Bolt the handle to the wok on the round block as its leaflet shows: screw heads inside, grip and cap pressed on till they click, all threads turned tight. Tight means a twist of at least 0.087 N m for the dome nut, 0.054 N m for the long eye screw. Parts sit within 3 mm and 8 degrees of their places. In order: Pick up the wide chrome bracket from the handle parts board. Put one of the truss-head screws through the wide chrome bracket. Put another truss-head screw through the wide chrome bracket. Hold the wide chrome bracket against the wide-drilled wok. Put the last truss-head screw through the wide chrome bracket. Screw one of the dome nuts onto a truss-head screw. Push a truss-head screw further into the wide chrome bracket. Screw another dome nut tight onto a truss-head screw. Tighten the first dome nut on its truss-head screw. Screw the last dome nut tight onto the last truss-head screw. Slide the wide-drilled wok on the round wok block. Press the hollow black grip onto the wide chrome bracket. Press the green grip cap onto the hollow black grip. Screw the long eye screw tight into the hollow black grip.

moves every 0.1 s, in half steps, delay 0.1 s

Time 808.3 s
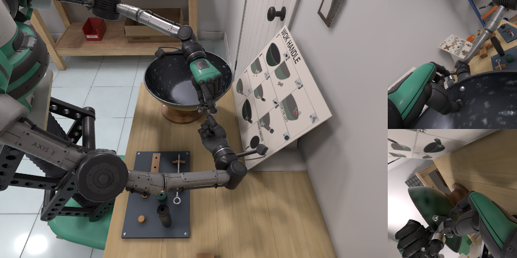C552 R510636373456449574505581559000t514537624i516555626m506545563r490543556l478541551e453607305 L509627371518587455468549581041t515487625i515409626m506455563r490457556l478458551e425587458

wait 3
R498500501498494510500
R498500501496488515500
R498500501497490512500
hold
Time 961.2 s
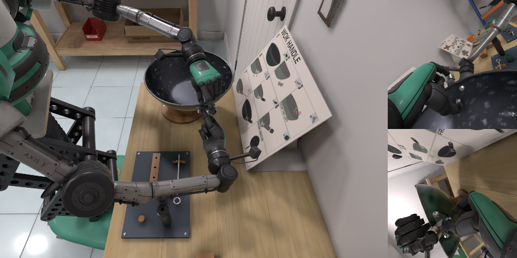C552 R509636373455452575528573563000t515535625i516557626m506543574r490540566l479539560e446613300 L509628371518587455468549581044t515491624i515410625m506455563r490457556l478458551e425588458

Rt501509497i501490497m500500499r500500499
Rt502519492i503480491m500500497r500500497l500500498
Rt504529487i506470486
Rt504530486i507469484m500500497r500500497l501500497
Ri506470485m500500497r500500497
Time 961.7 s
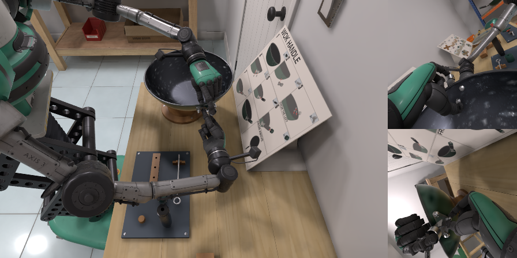C552 R509636373455452575528573563000t515537624i516556626m506544572r490540564l479539558e446613300 L509628371518587455468549581044t515491624i515410625m506455563r490457556l478458551e425588458

Rm500500497r500500497l501501497
Rm500500497r500500497
Rm500500497r500500497l500500498
Rm500500497l500500498
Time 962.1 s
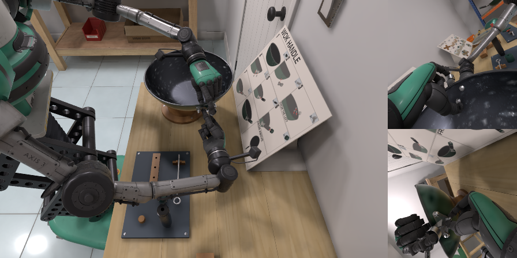C552 R509636373455452575528573563000t515537624i516555626m506544568r490540560l479540555e446613300 L509628371518587455468549581044t515491624i515410625m506455563r490457556l478458551e425588458

Rm500500497r500501497l500500498
hold
Rm500500497l500501498
hold
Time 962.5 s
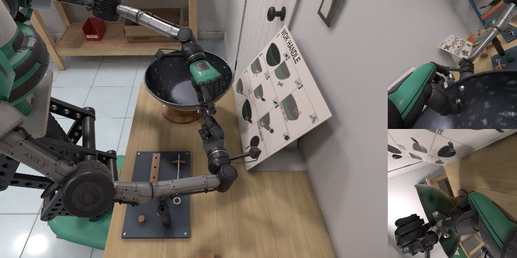C552 R509636373455452575528573563000t515537624i516555626m506544565r491541558l479540553e446613300 L509628371518587455468549581044t515491624i515410625m506455563r490457556l478458551e425588458

Rm500501498r499501499
hold
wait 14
R500500500496494511500
R500500500494488520500
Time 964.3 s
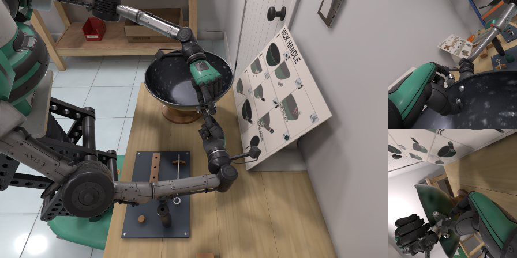C552 R509636373455452575527573563000t515537624i516555626m506545563r490542556l479541551e447612300 L509628371518587455468549581044t515491624i515410625m506455563r490457556l478458551e425588458

R501500502494490516500 Lt502480498
hold
hold
Lt501480498
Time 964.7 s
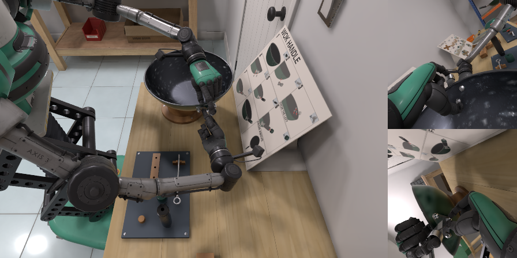C552 R509636373455450574517577561000t514537624i516555626m506545563r490542556l479541551e449611302 L509628371518587455468549581044t515491624i515410625m506455563r490457556l478458551e425588458

R498500501500498504500
R498500501496492515500
R498500501493490519500
R498500501495492513500
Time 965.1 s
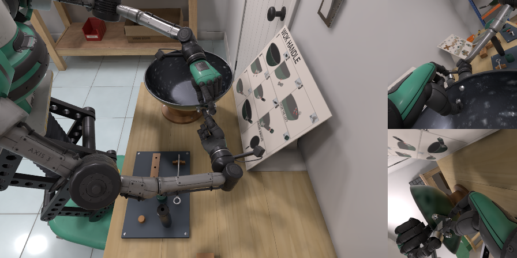C552 R509636373456449574510579560000t513537624i516555626m506545563r490542556l479541551e450610303 L509628371518587455468549581044t515491624i515410625m506455563r490457556l478458551e425588458

hold
hold
hold
R498500501497496508500
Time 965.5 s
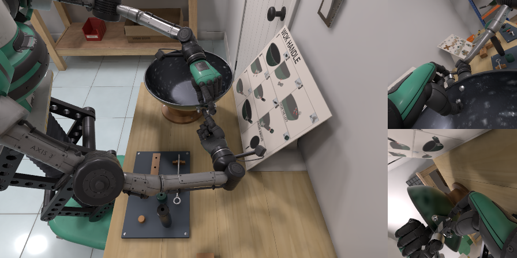C552 R509636373457448574505580560000t513537624i517555626m506545563r490542556l479541551e451609305 L509628371518587455468549581044t515491624i515410625m506455563r490457556l478458551e425588458

R498500501496492515500t507529487r500501499l500501499
R498500501497494512500
hold
hold
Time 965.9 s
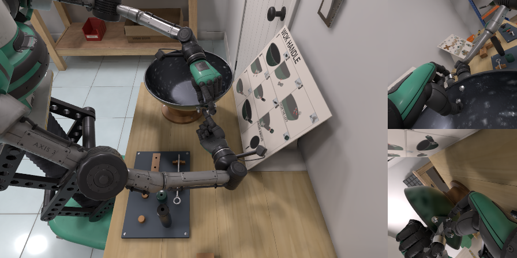C552 R509636373458447573497582558000t512537624i517555626m506545563r490543556l478542551e453608307 L509628371518587455468549581044t515491624i515410625m506455563r490457556l478458551e425588458

Rt509530487
R500498500499498503500
R498498501495496509500
R498498501495494513500
hold
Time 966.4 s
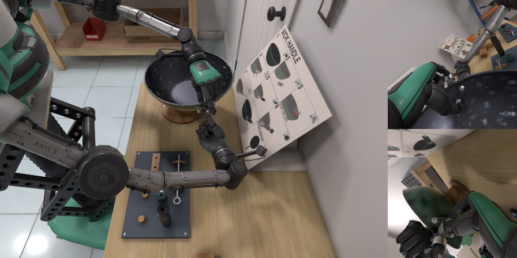C552 R509636373459446574493583556000t512537624i517554626m506545563r490543556l478542551e453607307 L509628371518587455468549581044t515491624i515410625m506455563r490457556l478458551e425588458

hold
Rt510530486i505472485
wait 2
R497498499498498505500
R497498499496498511500t511530486
R497498499496498511500
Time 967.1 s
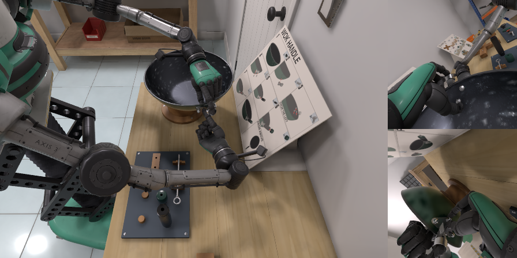C552 R509636373460446574488583555000t512537624i517555626m506545563r490543556l478542551e454607308 L509628371518587455468549581044t515491624i515410625m506455563r490457556l478458551e425588458

hold
hold
R500498500t512530486
hold
R500498500498498505500
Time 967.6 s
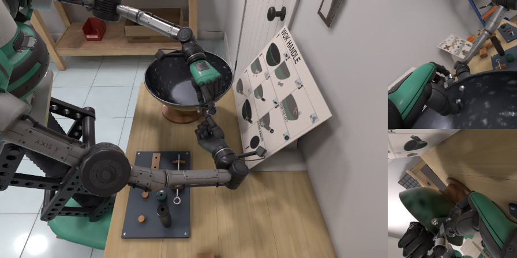C552 R508636373462445574485583554000t512537624i517555626m506545563r490543556l478542551e454607308 L509628371518587455468549581044t515491624i515410625m506455563r490457556l478458551e425588458

R500498500496496511500
Ri505474486 Lt503479498
Rt502524488i505476487
Lt505480498
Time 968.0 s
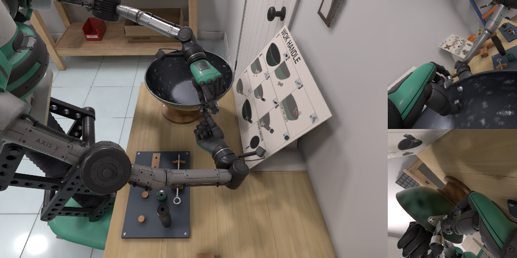C552 R508636372463445574480583552000t516543623i517550624m506545563r490543556l478542551e455606309 L510628371519587455467549581043t512491624i514410625m506455563r490457556l478458551e425588457

hold
hold
R500500500500500500500
hold
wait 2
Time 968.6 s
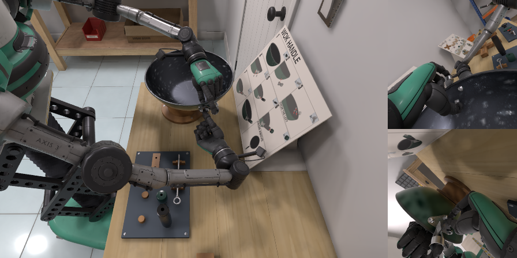C552 R508636372463444574480583552000t514543623i517551625m506545563r490543556l478542551e455606309 L510628371519587455467549581043t513491624i514410625m506455563r490457556l478458551e425588458

R500500500
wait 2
Rt504523488i506475486
R500500500t504522488i506476486
hold
Rt504521488i506477487
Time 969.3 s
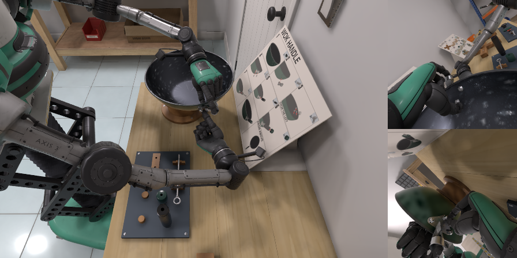C552 R508636372463444574480583552000t514543622i517551624m506545563r490543556l478542551e455606309 L510628371518587455468549581043t514490624i514410625m506455563r490457556l478458551e425588458

Rt504521488i506478488
Rt504520488i506479488
Rt503516490i505483490m500500501r500500501l500500501
Rt501503497i502497498m500500504r500500503l501499503
Rt500489501i500512503m500499508r500498508l500499505
Rt499485502i499516504m500499509r500498506l501498505
R500498500r500499503l500499503
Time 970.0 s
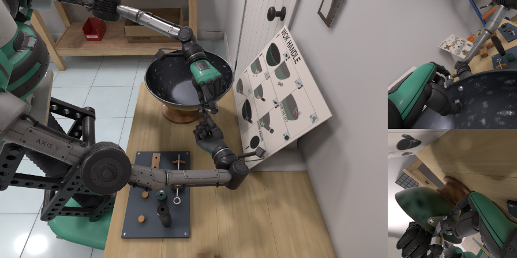C552 R508636372463445574480583552000t515538621i517556625m506544569r490541561l478541554e455606309 L510628371518587455468549581043t514491624i515410625m506455563r490457556l478458551e425588458

Rt500493502i499506501m500500504r500500502l500500502
Rt501499501i500500499r500500502l500500502
Rt501502501i500498499
Ri500498499r500500502
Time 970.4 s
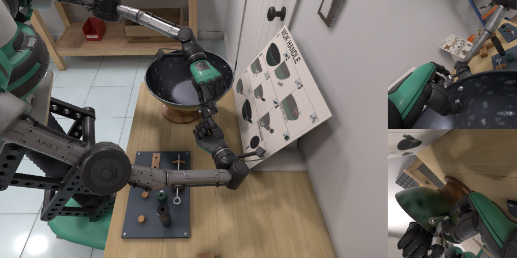C552 R508636372463445574480583552012t514528623i516565627m506544574r490541564l478540558e454606309 L510628371518587455468549581043t514490624i515410625m506455563r490457556l478458551e425588458

Rt500502501l500500501
Rt500502501i499499500
hold
Rt500502500l501499501
hold
hold
Lt504480498
hold
hold
Rt501501500
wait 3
Rt501501501
hold
hold
Rt501501500
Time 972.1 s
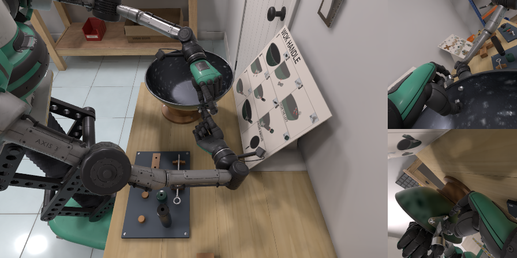C552 R508636372463444574480583552006t514533625i515563626m506544574r490541566l479539560e454606309 L510628371518587455468549581043t514490624i515410625m506455563r490457556l478458551e425588458

hold
Rt501501499
hold
Rt502501499
Lt504480498i500516500
Lt505480498
Rt502501500
Li501516501
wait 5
Rt502501501
hold
Lt504480498
hold
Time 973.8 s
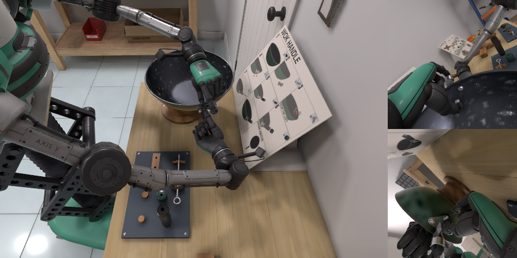C552 R508636372463445574480583552005t515533625i515563626m506544574r490541566l479539560e454606308 L509628371519587454468549581043t514490624i514409625m506455563r490457556l478458551e425588458

Rt502500500
hold
Rt502500499
hold
Rt502499499
hold
hold
hold
Rt503500501
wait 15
Rt503499500
hold
hold
hold
hold
hold
hold
hold
hold
hold
hold
hold
hold
hold
hold
Rt503499501
hold
hold
hold
hold
R501498502501500497500t503499500
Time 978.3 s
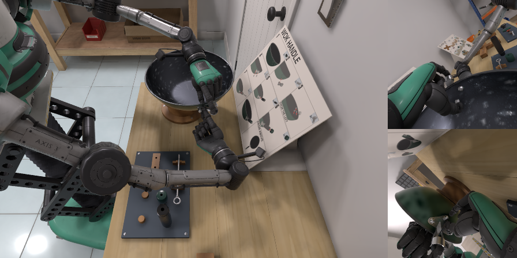C552 R508636372463445574480583552006t515533625i515563626m506544574r490541566l479539560e454606308 L509628371519587454468549581043t514490624i514409625m506455563r490457556l478458551e425588458

R506498504505506487500
R512496506508512476500
R513496505511514468500
R511498504511512468500
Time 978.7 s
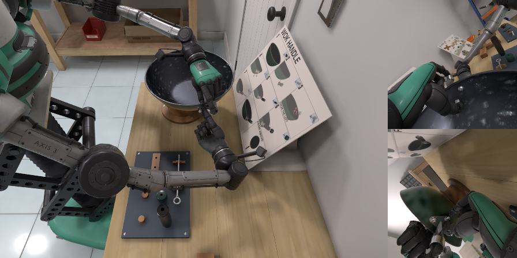C552 R509636373459446574496582557006t513533624i515563626m506544574r490541566l479539560e453608307 L509628371519587455468549581043t514490624i514409625m506455563r490457556l478458551e425588458

R508498503508508479500
Rt506499500
Rt507500500
hold
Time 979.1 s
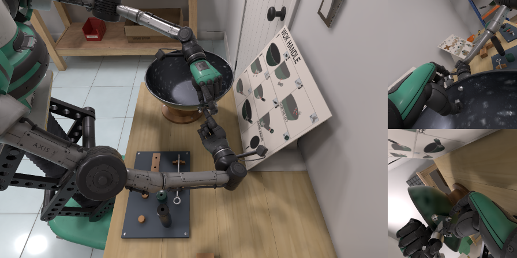C552 R510636373456448573505580560007t513532624i515563626m506544574r490541566l479539560e452608307 L509628371519587454468549581043t514490624i514409625m506455563r490457556l478458551e425588458

Rt508501500
hold
Rt508501500
Rt509501500
Rt509502500
Rt509502500
Rt509502500
Rt504505500i501494500
Rt502505500
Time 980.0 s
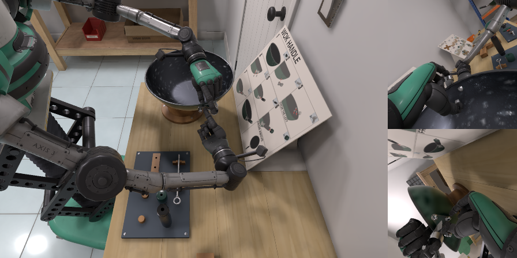C552 R510636373456448573505580560007t514532624i515563626m506544574r490541566l479539560e452608307 L510628371519587455468549581043t514490624i514409625m506455563r490457556l478458551e425588458

Rt501506500i501493500
Rt502507500i501494500
R499500503t502508499i500498499
Rt503509499i500498499
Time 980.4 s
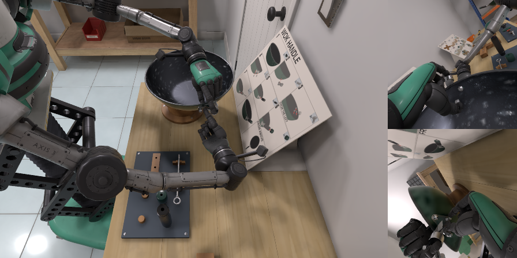C552 R510636373457448573505580560003t512534625i516559627m506544574r490541566l479539560e452608307 L510628371519587455468549581043t514490624i514409625m506455563r490457556l478458551e425588458

Rt503507498i501491497
Rt503514495i503483494m500500498r500500499l500500498
Rt504524490i505474489m500500497r500500497
Rt505530487i505471486m500500497l501500497
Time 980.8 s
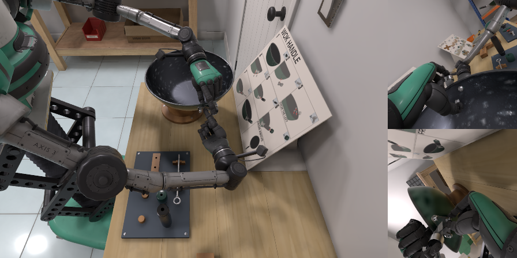C552 R510636373457448574505580560000t512536625i517554626m506544573r490541564l479539558e452608307 L510628371518587454468549581043t514490624i514409625m506455563r490457556l478458551e425588458

Rt505531487i505471486m500500497r500500497
Rt506530487i506470485m500500497r500500497l501501497
Rt506530486i506469484m500500497
Rt507531486i506468484m500500497r500500497l500500498
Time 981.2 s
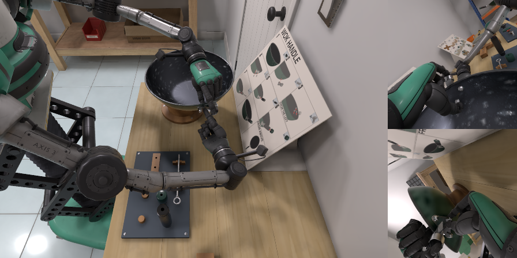C552 R510636373457448574505580560000t512537625i516555626m507544569r490541561l479540555e452608307 L510628371518587454468549581043t514490624i514409625m506455563r490457556l478458551e425588458

Rm500500497l500500498
R499498498m500500497r500501497l500500498
Rm500500497l500501498
hold
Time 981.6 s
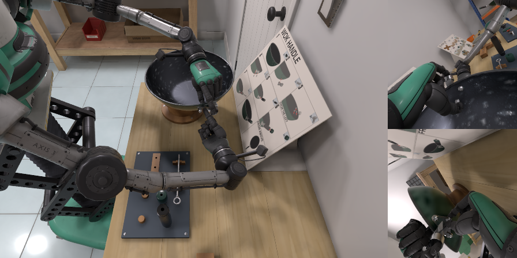C552 R510636373457448574505580560000t512537625i517555627m507544566r490541558l479540553e452608307 L510628371518587454468549581043t514490624i514409625m506455563r490457556l478458551e425588458

Rm500501498r500501498l500501499
hold
hold
R497498499496498511500
R497498499492494521500
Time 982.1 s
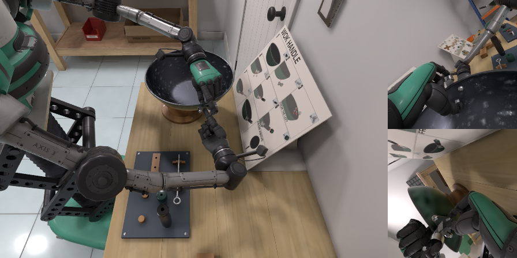C552 R510636373457448574505580559000t512537625i517555627m507545563r490542556l478541551e452608307 L510628371518587454468549581043t514490624i514409625m506455563r490457556l478458551e425588458

R497498499493494519500
hold
R499498498501500502500
hold
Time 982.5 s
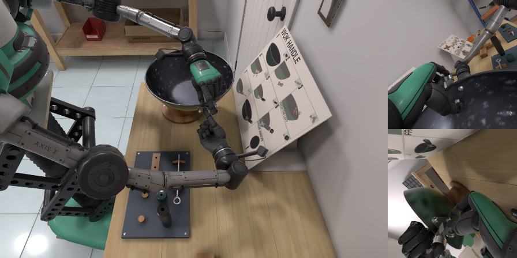C552 R510636373460447575495583556000t511538624i517555627m507545563r490542556l478541551e453608307 L509628371518587454468549581043t514490624i514409625m506455563r490457556l478458551e425588458

hold
R497498499497498512500
R497500499495496522500
R497498499495498518500
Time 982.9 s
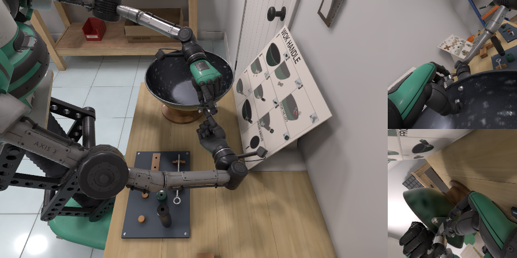C552 R510636373463445575489583555000t510538624i517555627m507545563r490542556l478541551e453608307 L509628371518587454468549581043t514490624i514409625m506455563r490457556l478458551e425588458

hold
Rt511530486r499501499l500501499
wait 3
Rt508521492i504476490
Rt502506498i501493498
Rt500499500i500501500
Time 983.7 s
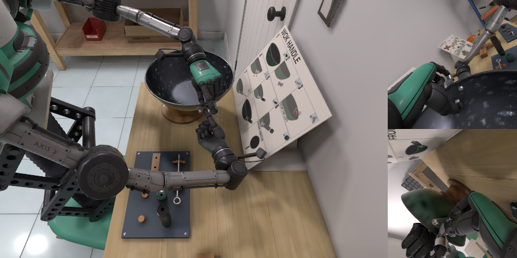C552 R510636373466445576485583554000t510538624i516556627m507545563r490543555l478542551e453608307 L509628371518587454468549581043t514490624i515409625m506455563r490457556l478458551e425588458

Rt500499500
Rt500498500i500501500
Rt500498500i500501500
Rt501494500i499506499m500500502r500499502l500499501
Rt504492500i499507498m500498504r500499504l500498504
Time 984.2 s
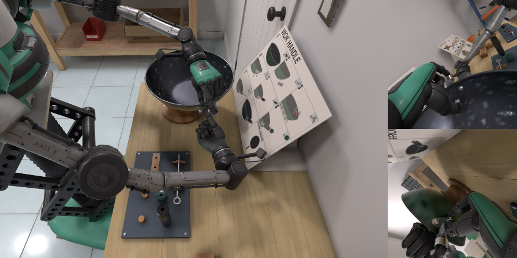C552 R510636373466444576485583554001t510536624i516559627m507545563r490543555l478542551e453608307 L509628371518587454468549581043t514490624i515409625m506455563r490457556l478458551e425588458

Rt505492500i499505498m500497505r500498507l501497504
Rt505492500i499501499m500499506l501499505
Rt504493501 Li500516500
Ri500498500m500500503r500500502l500500502
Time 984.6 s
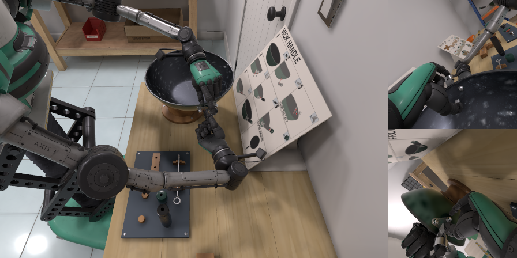C552 R510636373466444576485583554007t514531623i515564625m507542569r490541562l478539555e453608307 L509628371518587454468549581043t514490624i515409625m506455563r490457556l478458551e425588458

Rt502494502m500500502r500500502l500500502
Rm500500502r500500502
Rm500500502r500500502l501500502
Rt501494502r500500502
Rm499501502
Rt500493502l500500501 Li501515501
Lt504481499
hold
